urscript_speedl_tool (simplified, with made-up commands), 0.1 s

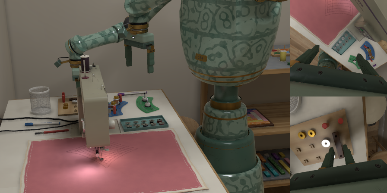R -298 655 1949, 0 100 0, -12 0 99, 27. L -29 444 1605, 0 100 0, -63 0 78, 110. Base. Camera 696, -1 33 94, 100 2 0

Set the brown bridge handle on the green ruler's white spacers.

right: speedl(in_tool([0.000, -0.001, 0.050, 0.00, 0.00, 0.00]), a=5)
right: rq_move(193)
left: speedl(in_tool([0.000, 0.000, 0.000, 0.00, 0.00, 0.00]), a=5)
left: rq_move(0)
set_base([0.000, 0.000, 0.00])
